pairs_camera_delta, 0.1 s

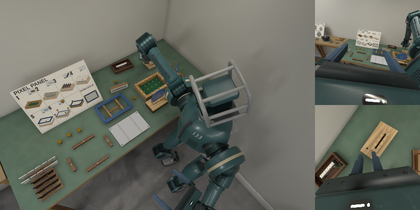R -76 -338 1457, -3 -5 100, 100 9 3, 26. L 32 292 722, -76 -54 35, 64 -54 55, 110. Base. Camera 1157, 8 -53 -85

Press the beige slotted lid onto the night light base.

R: position x=+10 y=-4 z=+5 rotation rx=-1.3 ry=+4.9 rz=+8.1 | L: position x=+0 y=+0 z=+0 | base forward=+0 left=+0 turn_left=+0.0
